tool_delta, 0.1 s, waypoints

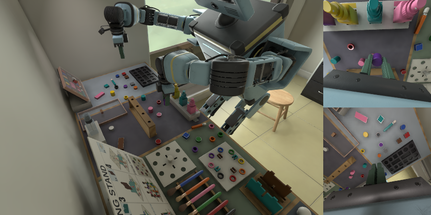R -231 431 889, 1 100 -1, -11 1 99, 4. L 5 564 648, -1 100 0, 28 0 -96, 26. Base. Camera 666, -2 68 73, 100 3 0

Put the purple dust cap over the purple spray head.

R500501499500500501503 L540397450500500500492 B500500500
